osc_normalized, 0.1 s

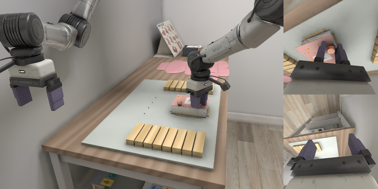R 580 -222 1006, 0 0 -100, 0 -100 0, 94. L 158 126 839, 0 0 -100, 83 -55 0, 30. Base. Camera 949 199 1224, -85 -34 -40, -34 94 -6

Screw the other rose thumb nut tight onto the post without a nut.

[0.000, 0.000, 0.000, 0.000, 0.000, 0.000, -1.00, 0.000, -0.003, 0.000, 0.000, 0.000, 0.229, 0.37, 0.000, 0.000, 0.000]
